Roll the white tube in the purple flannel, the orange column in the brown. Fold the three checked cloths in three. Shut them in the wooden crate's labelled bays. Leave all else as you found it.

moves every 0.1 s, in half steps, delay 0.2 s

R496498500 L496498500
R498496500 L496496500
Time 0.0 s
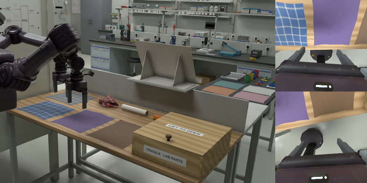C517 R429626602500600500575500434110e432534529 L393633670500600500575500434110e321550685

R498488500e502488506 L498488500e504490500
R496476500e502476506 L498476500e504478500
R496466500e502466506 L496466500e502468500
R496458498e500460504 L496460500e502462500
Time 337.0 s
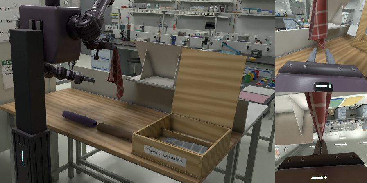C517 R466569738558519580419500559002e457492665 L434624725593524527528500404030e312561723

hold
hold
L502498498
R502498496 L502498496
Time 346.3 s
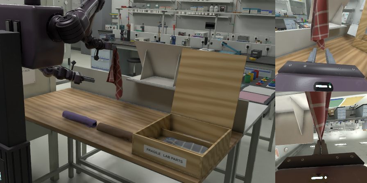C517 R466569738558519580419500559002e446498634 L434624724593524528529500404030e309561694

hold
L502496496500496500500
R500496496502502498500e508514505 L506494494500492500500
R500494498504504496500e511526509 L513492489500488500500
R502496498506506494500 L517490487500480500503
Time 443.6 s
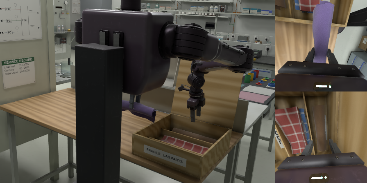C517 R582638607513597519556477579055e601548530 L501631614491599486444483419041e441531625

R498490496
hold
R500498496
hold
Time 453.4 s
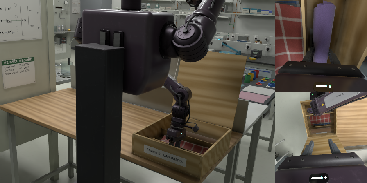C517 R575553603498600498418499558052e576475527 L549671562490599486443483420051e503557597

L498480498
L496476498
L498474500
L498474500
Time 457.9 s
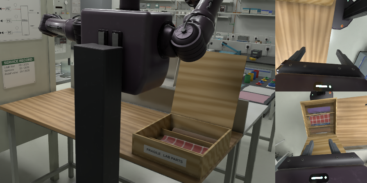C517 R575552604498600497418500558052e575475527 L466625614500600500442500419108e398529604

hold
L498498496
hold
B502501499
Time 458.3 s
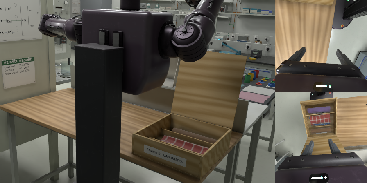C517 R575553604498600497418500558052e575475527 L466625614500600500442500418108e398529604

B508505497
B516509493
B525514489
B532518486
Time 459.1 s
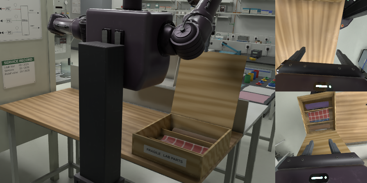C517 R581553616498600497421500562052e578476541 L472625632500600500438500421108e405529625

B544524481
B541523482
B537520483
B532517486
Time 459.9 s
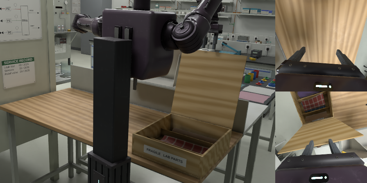C517 R598553645497600498428500569052e587475568 L492625672500600500430500428108e423529671

hold
hold
hold
hold
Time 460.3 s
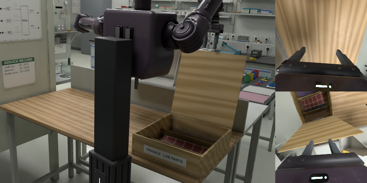C517 R599552645497600498429500570052e588475569 L493624673500600500430500429108e424529674

hold
R500500496
hold
hold
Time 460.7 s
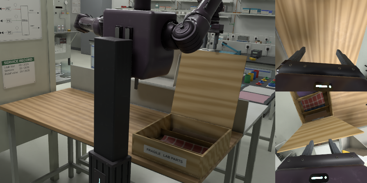C517 R599553646497600498429500570052e588475570 L493625674500600500430500429108e425529674

hold
R502500498500498500500
R508502503500496500500
R514502503500492500500
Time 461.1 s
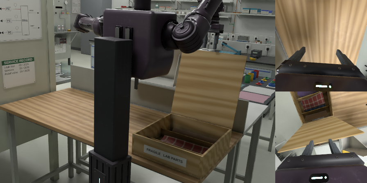C517 R599552645497600498429500570052e588475570 L493624673500600500430500429108e424529674

R520500503500488500500
R526502504498486502500
R526504504498486502500
R522510504500488500500
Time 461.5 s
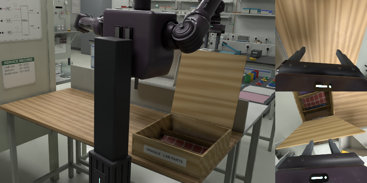C517 R602553647498600497425500566052e587476572 L493625673500600500430500429108e425529674

R518520503500490500500
R512526501
R506528498
R502528494
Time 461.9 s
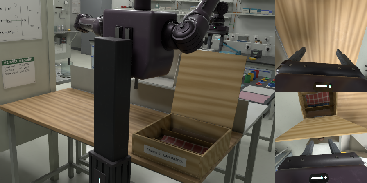C517 R607556649497600496419500558052e586478576 L493625673500600500430500429108e424529674

R498526494
R498526494
R499524492
R497522492e518518503
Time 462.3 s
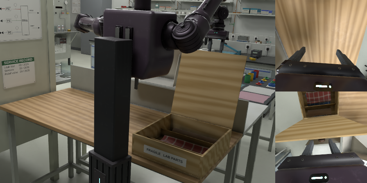C517 R608562649497600496418500558052e589480576 L493625673500600500430500429108e424529674

R496520494e518520505
R500514494e510516507
R500506494
R498502494
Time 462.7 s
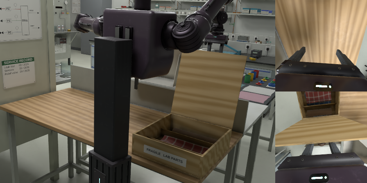C517 R608567648497600496418500558052e592483576 L493625673500600500430500429108e424528674

R498500496
hold
hold
hold
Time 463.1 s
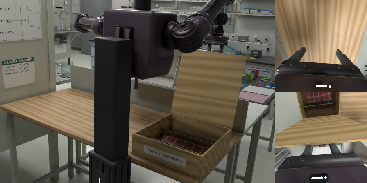C517 R608568648497600496419500558052e593484576 L493625673500600500430500429108e424529674

hold
R502498494
R503498492
hold
hold
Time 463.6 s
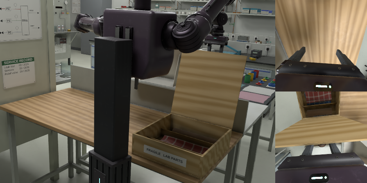C517 R608568648497600496418500558052e593484576 L493625673500600500430500429108e424529674

R500500498500500500496
R498500500
hold
hold
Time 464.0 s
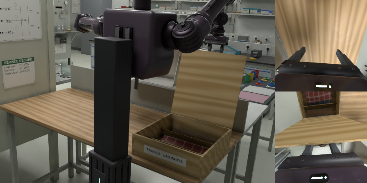C517 R608568648497600496419500558052e593484576 L493625673500600500430500429108e424529674

hold
R500498494502500500496
hold
R500500496500500500496
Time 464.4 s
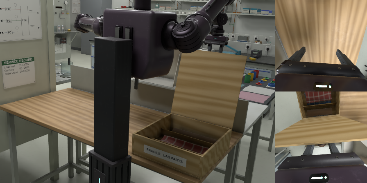C517 R608568648497600496419500558048e593484576 L493625673500600500430500429108e424529674

hold
R498500496500500500496
R498498496
R500498496500500500496
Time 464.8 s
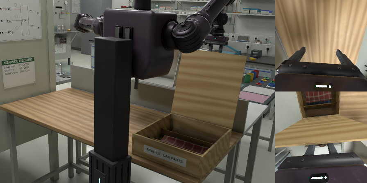C517 R608569648497600496418500558040e593484576 L493625673500600500430500429108e424529674

hold
R500498494500500500496
hold
R503500492500500500496
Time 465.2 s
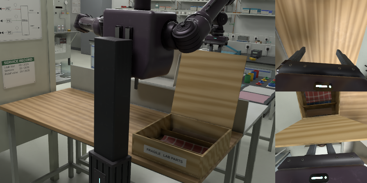C517 R608568649497600496418500558032e593484576 L493625673500600500430500429108e424529674

hold
hold
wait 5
R499498486
R496494480498500502500
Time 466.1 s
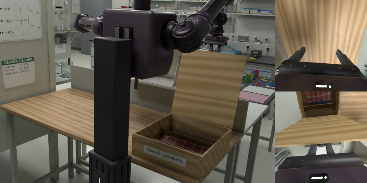C517 R608568649497600496418500558028e593484576 L493625673500600500430500429108e425529674

R492492471496500504500
R487490465494500504500
R481488458492500505500
R476488452492502505500
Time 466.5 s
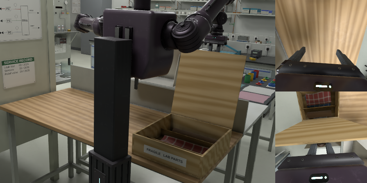C517 R605567646495600494418500558028e594483574 L493625674500600500430500429108e425529674

R472488446489502507500
R468488441487500507500
R468490441487500507500
R466492441487500507500e491482485
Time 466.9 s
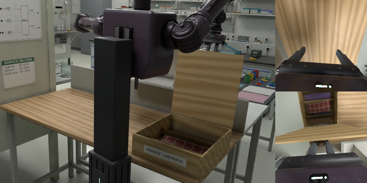C517 R599565636490599487419499558028e595481570 L493625673500600500430500429108e425529674

R466492441487500509500e483478489
R466494441485500511500e486486493
R466496441483500513500
R466498441481500513500
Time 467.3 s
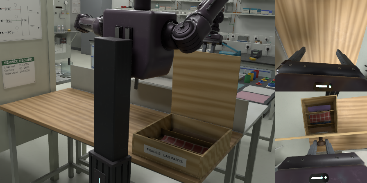C517 R591565625484596478419500558028e594477565 L493625673500600500430500429108e425529674

R466500441481500513500e485488507
R464502441481500513500e481486507
R464504441479500512500
R464506441479500514500
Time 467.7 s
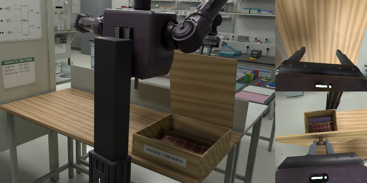C517 R584566614475591466419500558028e594476563 L493625674500600500430500429108e425529674

R464510443481500515500
R466512443481500515500
R466514443481500515500
R466516445481498513500
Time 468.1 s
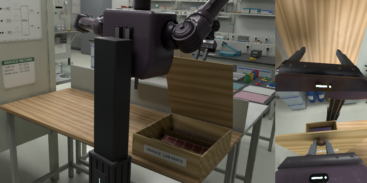C517 R576568603467582454419500558028e595477562 L493625673500600500430500429108e424529674

R466520445485498509500
R466522445492500505500
R468524447494500504500
R470526450
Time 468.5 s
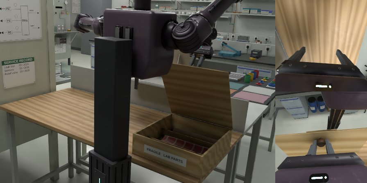C517 R569573593461574445419500558028e600481562 L493625674500600500430500429108e424529674

R470528450496498504500
R470530450496498504500
R472532452496500504500
R472534452496500504500
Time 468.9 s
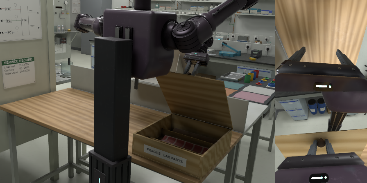C517 R562580583459572443418500558028e607488557 L493625673500600500430500429108e424529674

R473536454
R473538454496498502500
R473540456494500502500
R475542458494500504500
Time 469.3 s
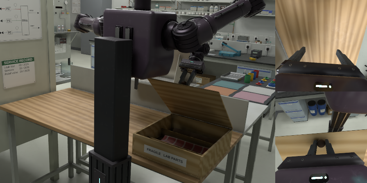C517 R556589575458570442419499558028e613495555 L493625673500600500430500429108e424529674

R477544458
R477544460
R479546462500498500500
R479548462504498496500
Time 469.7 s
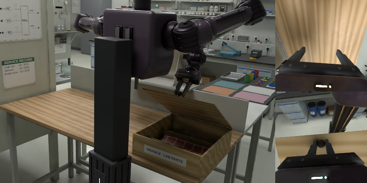C517 R551599568457568441419500558028e616503557 L493625673500600500430500429108e424529674

R481550464508500495500e510550501
R482552467508500495500e512558499
R484552469509500493500e510558501
R484554471509500493500e508560501
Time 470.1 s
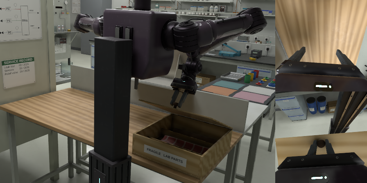C517 R547610562460573444419500558028e618512558 L493625673500600500430500429108e424529674

R486556471508498495500e504564498
R488556473508498495500e505568492
R490556475508500495500e502564494
R490556477506500494500e498552500
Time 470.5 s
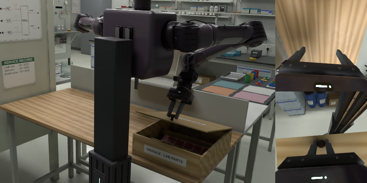C517 R544623558464579450419499558028e620525558 L493625673500600500430500429108e424529674

R492552479506500494500
R493546481506498494500
R495540484506498494500e494536500
R495534486504500496500e497542486
